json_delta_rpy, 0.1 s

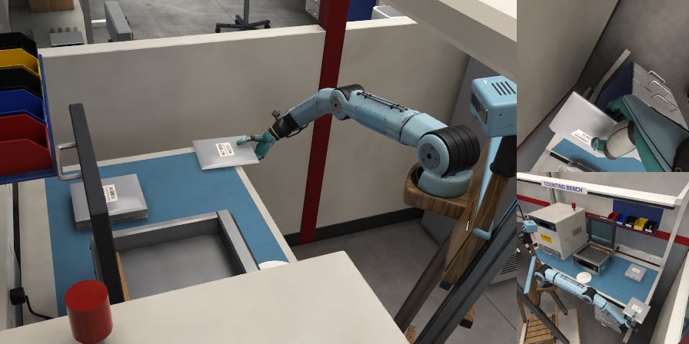R 932 -377 858, 76 66 0, 0 0 -100, 30, tips 15 24 125, 21 69 125, 4 69 125, -12 70 122, -27 73 109. Camera 184 1244 2016, 31 -75 -58, -91 -41 5

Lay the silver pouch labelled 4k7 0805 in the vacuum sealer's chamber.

{"arm": {"position": {"x": -0.1, "y": -0.2, "z": 0.0}}}
